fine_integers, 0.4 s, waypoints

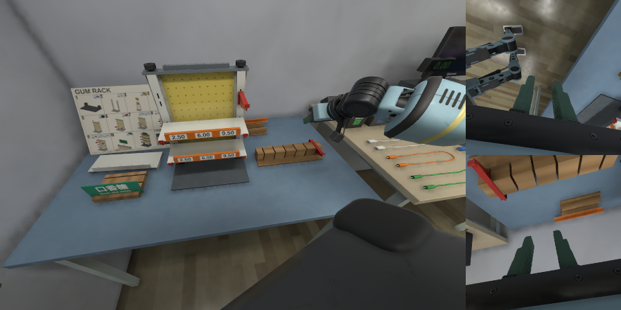R 517 -540 217, 66 -25 -71, 35 94 0, 32. L 378 251 242, -8 -22 -97, 97 -22 -3, 28. Base. Head -29 43. Camera 210 -39 520, 64 -35 -69, -48 -88 0
51686,-53987,21721,4137,23246,-1743,3186,37751,25132,24213,23467,18831,-3031,2757,0,0,0,-4981,7585

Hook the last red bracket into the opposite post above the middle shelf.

48228,-63081,10614,4141,23237,-1748,3186,37747,25106,24208,23474,18834,-3029,2757,-8,0,-1,-4966,7585
